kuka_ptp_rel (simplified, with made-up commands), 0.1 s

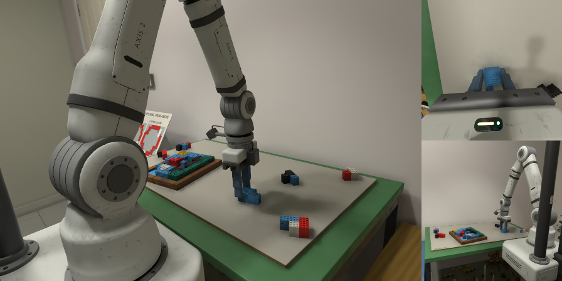R joints -6 20 136 0 24 81, 417 38 37, 0 0 -100, 97 26 0, 37. Torso joints 553. Base. Camera -61 -403 363, 63 73 -27, 74 -67 -8

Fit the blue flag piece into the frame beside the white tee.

PTP_REL {A1 -0.35, A2 -1.80, A3 -0.37, A4 -0.01, A5 2.18, A6 0.36}
GRIP(27.3)
